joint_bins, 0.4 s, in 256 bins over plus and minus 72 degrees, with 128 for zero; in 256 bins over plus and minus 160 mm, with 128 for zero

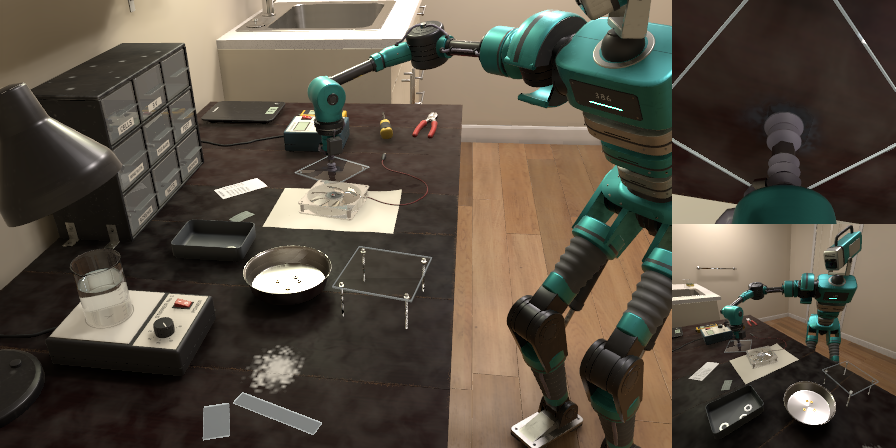R joints 92 86 -75 74 -87 75 -89, 386 -521 2, 0 0 -100, -97 24 0, 0. Torso joints 323. Camera 1144 659 625, -47 -74 -48, -82 56 -5

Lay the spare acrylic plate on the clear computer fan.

132 130 133 131 126 138 129 0 128
